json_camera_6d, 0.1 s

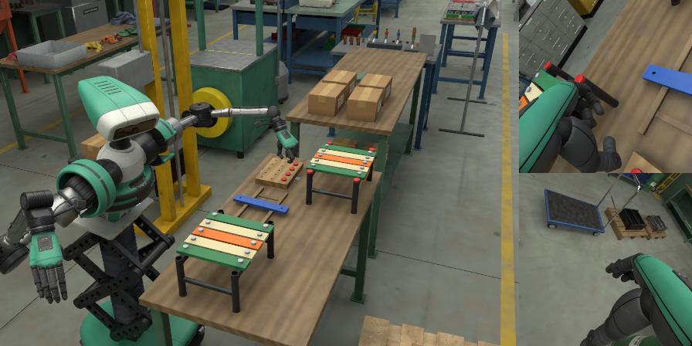R -519 285 1316, 2 87 49, 36 45 -82, 96, tips 15 -12 123, 21 106 124, 4 106 125, -13 107 122, -28 104 102. L 114 -50 2208, 2 88 48, -57 -38 73, 20, tips 17 -22 106, 17 -71 108, 6 -44 74, -10 -40 66, -21 -39 60. Base. Camera 1179, -2 -88 -48
{"right": {"position": [-0.519, 0.285, 1.316], "rotation": [0.931, -0.195, 0.309, 0.364, 0.445, -0.818], "gripper": 0.096, "thumb": [0.015, -0.012, 0.123], "index": [0.021, 0.106, 0.124], "middle": [0.004, 0.106, 0.125], "ring": [-0.013, 0.107, 0.122], "little": [-0.028, 0.104, 0.102]}, "left": {"position": [0.114, -0.050, 2.208], "rotation": [-0.823, 0.281, -0.494, -0.568, -0.384, 0.728], "gripper": 0.020, "thumb": [0.017, -0.022, 0.106], "index": [0.017, -0.071, 0.108], "middle": [0.006, -0.044, 0.074], "ring": [-0.010, -0.040, 0.066], "little": [-0.021, -0.039, 0.060]}, "base": [0.000, 0.000, 0.000]}

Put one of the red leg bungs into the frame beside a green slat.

{"right": {"position": [-0.519, 0.285, 1.315], "rotation": [0.931, -0.194, 0.309, 0.364, 0.445, -0.818], "gripper": 0.096, "thumb": [0.015, -0.012, 0.123], "index": [0.021, 0.106, 0.124], "middle": [0.004, 0.106, 0.125], "ring": [-0.013, 0.107, 0.122], "little": [-0.028, 0.104, 0.102]}, "left": {"position": [0.114, -0.028, 2.259], "rotation": [-0.822, 0.283, -0.494, -0.569, -0.385, 0.726], "gripper": 0.021, "thumb": [0.017, -0.022, 0.107], "index": [0.017, -0.071, 0.108], "middle": [0.006, -0.044, 0.075], "ring": [-0.010, -0.041, 0.066], "little": [-0.021, -0.039, 0.060]}, "base": [0.000, 0.000, 0.000]}
